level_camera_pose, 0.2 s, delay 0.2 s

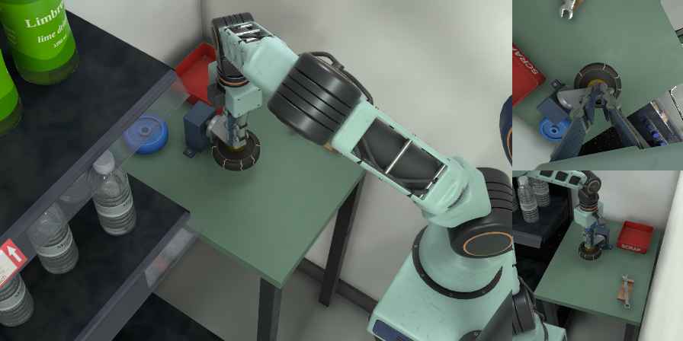R -15 1164 877, 1 100 1, 53 0 -85, 11. Camera 1287, 2 83 56, 100 -2 0
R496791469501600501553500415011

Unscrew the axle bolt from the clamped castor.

R496790469501600500599499485007
